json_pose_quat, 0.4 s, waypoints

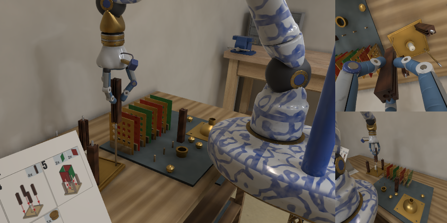R 463 214 244, -1 -5 -100, 73 68 -4, 19, tips 0 -19 146, 12 6 145, -17 9 145. Base. Camera -58 820 542, 46 -80 -39, -85 -52 6
{"arm": {"position": [0.463, 0.214, 0.244], "rotation": [0.006, 0.399, 0.917, -0.024], "gripper": 0.019, "thumb": [0.000, -0.019, 0.146], "index": [0.012, 0.006, 0.145], "middle": [-0.017, 0.009, 0.145]}, "base": [0.000, 0.000, 0.000]}

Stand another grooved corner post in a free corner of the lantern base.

{"arm": {"position": [0.464, 0.216, 0.237], "rotation": [0.010, 0.406, 0.913, -0.023], "gripper": 0.003, "thumb": [-0.001, -0.008, 0.141], "index": [0.010, 0.005, 0.144], "middle": [-0.006, -0.003, 0.138]}}
